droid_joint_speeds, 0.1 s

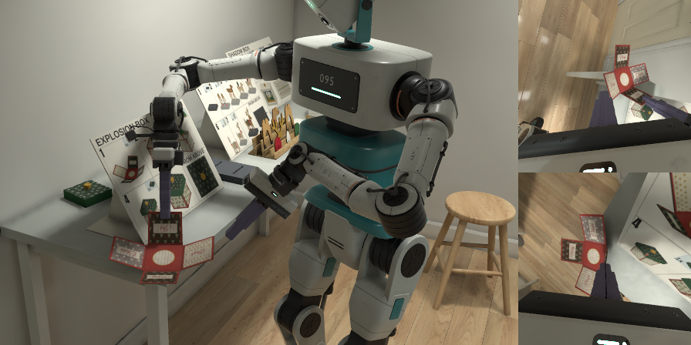R joints 73 51 -81 104 -101 70 88, 499 -180 97, 18 25 -95, -56 -77 -31, 0. L joints 60 29 -91 127 24 -74 -25, 407 -25 82, 52 -38 -77, 62 -45 64, 0. Torso joints 390. Base. Camera 1179 1036 802, -58 -72 -39, -79 62 3

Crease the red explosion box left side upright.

[0.01, -0.35, -0.10, -0.46, 0.03, 0.20, -0.14, 1.00, 0.00, -0.01, 0.00, 0.00, 0.00, -0.01, 0.00, 1.00, 0.000, 0.000, 0.000, 0.00]
